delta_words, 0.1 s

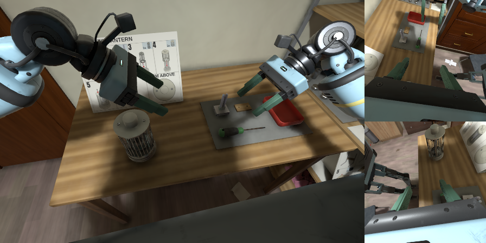R 185 326 324, -70 67 -23, -28 4 96, 71. L -53 264 280, 69 71 13, 18 1 -98, 80. Base. Head -12 52. Camera 1339, 0 79 61, 100 0 0

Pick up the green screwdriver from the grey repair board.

R right 29 down 30 away 27 tipaway 3 cw 1 tipright 9 close 3 L right 0 B500500500
